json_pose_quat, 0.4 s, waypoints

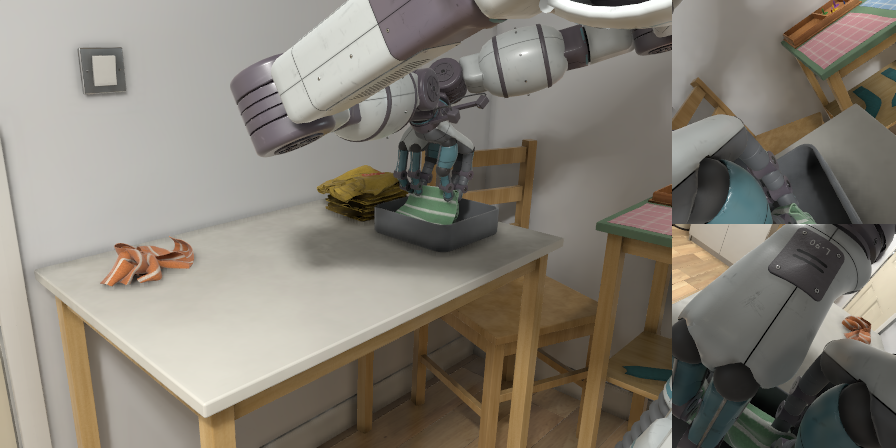R 591 -396 102, 0 -1 -100, 11 99 -1, 0, tips 22 49 152, 30 70 154, 6 68 153. L 505 -387 104, 0 0 -100, 12 99 0, 0, tips 22 -50 151, 30 -71 154, 6 -68 153. Camera -117 753 439, 61 -73 -30, -77 -64 0
{"right": {"position": [0.591, -0.396, 0.102], "rotation": [0.001, 0.057, 0.998, -0.005], "gripper": 0.000, "thumb": [0.022, 0.049, 0.152], "index": [0.030, 0.070, 0.154], "middle": [0.006, 0.068, 0.153]}, "left": {"position": [0.505, -0.387, 0.104], "rotation": [0.002, 0.058, 0.998, -0.001], "gripper": 0.000, "thumb": [0.022, -0.050, 0.151], "index": [0.030, -0.071, 0.154], "middle": [0.006, -0.068, 0.153]}}

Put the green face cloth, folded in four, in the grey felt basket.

{"right": {"position": [0.589, -0.415, 0.085], "rotation": [0.001, 0.057, 0.998, -0.006], "thumb": [0.023, 0.061, 0.147], "index": [0.029, 0.061, 0.151], "middle": [0.006, 0.066, 0.152]}, "left": {"position": [0.502, -0.405, 0.086], "rotation": [0.003, 0.058, 0.998, -0.002], "thumb": [0.023, -0.061, 0.147], "index": [0.030, -0.062, 0.151], "middle": [0.006, -0.067, 0.152]}}
